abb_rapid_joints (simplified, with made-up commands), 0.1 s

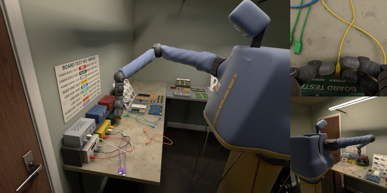R joints 100 45 -123 95 -63 4 55, 787 -361 59, 0 0 -100, 9 100 0, 15, tips 0 -19 158, 15 18 160, -15 18 160. Torso joints 796. Base. Camera 532 771 739, 4 -92 -38, -100 -6 5
MoveAbsJ [99.6,44.6,-123.1,95.2,-63.1,3.9,54.9], v10, fine, tool0;
g_MoveTo 14.9;
Set_thumb [0.0,-19.3,158.3];
Set_index [15.2,17.7,160.3];
Set_middle [-15.2,18.4,160.1];
Set_torso [795.6];
Set_base [0.0,0.0,0.0];

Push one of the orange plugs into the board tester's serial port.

MoveAbsJ [100.1,46.1,-123.2,99.1,-63.3,2.5,55.9], v200, fine, tool0;
g_MoveTo 17.3;
Set_thumb [0.0,-19.6,158.7];
Set_index [15.2,19.7,160.3];
Set_middle [-15.2,18.9,160.1];
